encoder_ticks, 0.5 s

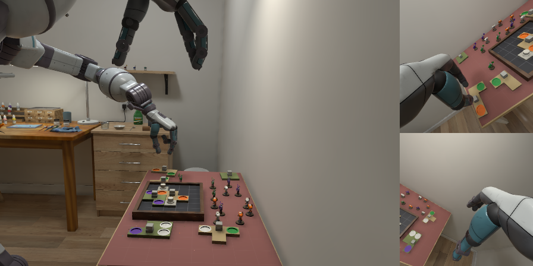R joints 83 43 -27 123 54 -114 45, 652 -234 1214, 0 0 -100, 100 0 0, 119, tips 21 -14 152, 30 130 154, 6 130 155. L joints 70 81 -67 124 45 -49 50, 595 370 882, 0 -1 -100, -99 12 0, 13, tips 22 -35 153, 23 -82 155, 9 -54 92. Torso joints 473. Base. Camera 726 -764 1181, 1 98 -19, 100 -1 3
2990,2540,1743,3448,2662,749,2565,119,21,-14,152,30,130,154,6,130,155,2845,2967,1286,3460,2561,1486,2617,13,22,-35,153,23,-82,155,9,-54,92,473,0,0,2048

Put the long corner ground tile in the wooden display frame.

2991,2540,1743,3448,2661,748,2565,119,21,-14,152,30,130,154,6,130,155,2812,2955,1276,3443,2497,1499,2663,13,22,-35,153,23,-81,155,9,-54,93,473,0,0,2048
